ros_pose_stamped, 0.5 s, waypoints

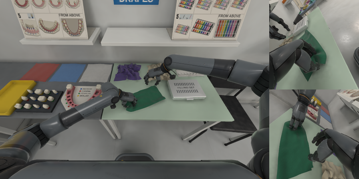R 590 -121 898, -1 0 -100, 24 97 0, 44, tips 16 17 123, 26 77 124, 6 77 125, -13 40 66. L 468 37 800, -1 -1 -100, -28 96 -1, 39, tips 17 -19 123, 26 -75 125, 6 -74 125, -13 -40 67. Base. Head 0 52. Camera 125 0 1421, 61 0 -79, 0 -100 0
right_pose: {position: {x: 0.5900, y: -0.1207, z: 0.8980}, orientation: {x: -0.119, y: -0.993, z: 0.000, w: 0.003}}
right_gripper: {position: 0.0438}
right_thumb: {thumb_x: 0.0164, thumb_y: 0.0166, thumb_z: 0.1233}
right_index: {index_x: 0.0263, index_y: 0.0768, index_z: 0.1243}
right_middle: {middle_x: 0.0056, middle_y: 0.0770, middle_z: 0.1246}
right_ring: {ring_x: -0.0131, ring_y: 0.0403, ring_z: 0.0663}
left_pose: {position: {x: 0.4680, y: 0.0367, z: 0.7999}, orientation: {x: 0.142, y: -0.990, z: 0.004, w: 0.007}}
left_gripper: {position: 0.0391}
left_thumb: {thumb_x: 0.0165, thumb_y: -0.0189, thumb_z: 0.1235}
left_index: {index_x: 0.0261, index_y: -0.0746, index_z: 0.1249}
left_middle: {middle_x: 0.0056, middle_y: -0.0744, middle_z: 0.1246}
left_ring: {ring_x: -0.0131, ring_y: -0.0405, ring_z: 0.0665}
base: {forward: 0.0000, left: 0.0000, turn_left: 0.000}
head: {pan: 0.001, tilt: 0.909}

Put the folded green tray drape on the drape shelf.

right_gripper: {position: 0.0441}
right_thumb: {thumb_x: 0.0165, thumb_y: 0.0164, thumb_z: 0.1233}
right_index: {index_x: 0.0262, index_y: 0.0769, index_z: 0.1243}
right_middle: {middle_x: 0.0056, middle_y: 0.0771, middle_z: 0.1245}
right_ring: {ring_x: -0.0133, ring_y: 0.0403, ring_z: 0.0664}
left_pose: {position: {x: 0.4683, y: 0.0368, z: 0.8293}, orientation: {x: 0.142, y: -0.990, z: 0.003, w: 0.007}}
left_gripper: {position: 0.0401}
left_thumb: {thumb_x: 0.0166, thumb_y: -0.0189, thumb_z: 0.1234}
left_index: {index_x: 0.0263, index_y: -0.0746, index_z: 0.1248}
left_middle: {middle_x: 0.0056, middle_y: -0.0744, middle_z: 0.1245}
left_ring: {ring_x: -0.0133, ring_y: -0.0405, ring_z: 0.0665}
